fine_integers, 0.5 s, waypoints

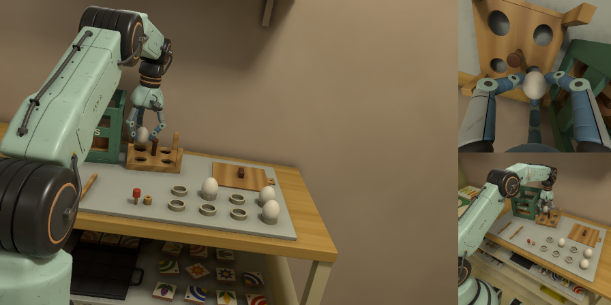R 621 -86 80, 0 4 -100, 16 99 4, 37, tips 0 -27 146, 23 13 146, -22 13 146. Base. Camera -518 -192 488, 93 -13 -35, -7 -98 18
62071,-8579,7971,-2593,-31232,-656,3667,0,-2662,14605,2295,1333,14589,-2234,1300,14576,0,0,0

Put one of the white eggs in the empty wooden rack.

61994,-8659,5122,-2599,-31411,-1052,2184,0,-1800,14295,1395,633,14189,-1327,753,14146,10,-5,-3
